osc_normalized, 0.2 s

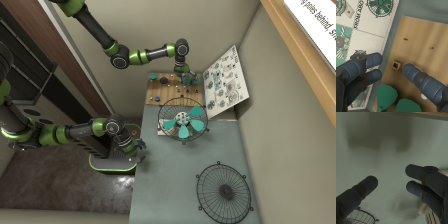R 374 -239 107, 34 7 -94, -21 98 -1, 34, tips 0 -26 146, 12 25 146, -12 25 147. L 640 210 143, 59 -17 -79, -80 -20 -56, 24, tips 0 21 145, 12 -20 147, -12 -20 147. Base. Camera 508 -451 877, -1 51 -86, 100 3 0

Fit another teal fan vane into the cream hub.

[0.000, 0.000, 0.000, 0.000, 0.000, 0.000, 0.46, 0.000, 0.000, 0.000, 0.000, 0.000, 0.000, 0.000, 0.000, 0.000, 0.036, 0.100, -0.035, -0.200, 0.062, 0.371, 0.62, 0.000, 0.000, 0.000, 0.000, 0.000, 0.000, 0.000, 0.000, 0.000, 0.000, 0.000, 0.000]
